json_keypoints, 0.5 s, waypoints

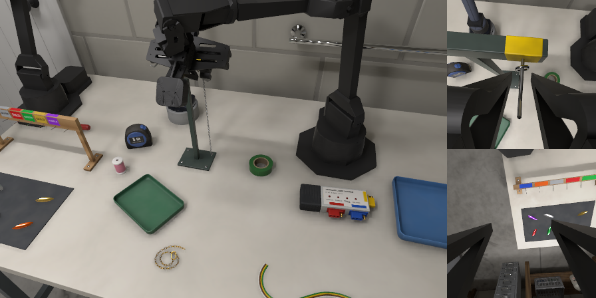R 300 -471 322, -1 -1 -100, 6 100 -1, 66. L 207 159 277, -53 -1 -85, -2 100 0, 21. Camera 757 384 626, -69 -24 -68, -28 96 -5
{"right": {"points": [301.1, -469.6, 442.0, 297.7, -514.2, 322.6, 302.6, -428.4, 321.4]}, "left": {"points": [271.2, 160.1, 378.9, 206.8, 179.5, 277.4, 207.5, 138.3, 277.4]}}

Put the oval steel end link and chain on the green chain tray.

{"right": {"points": [301.1, -469.7, 442.0, 297.7, -514.3, 322.6, 302.7, -428.4, 321.3]}, "left": {"points": [273.1, 159.5, 369.5, 205.6, 176.9, 270.0, 206.2, 139.5, 270.0]}}
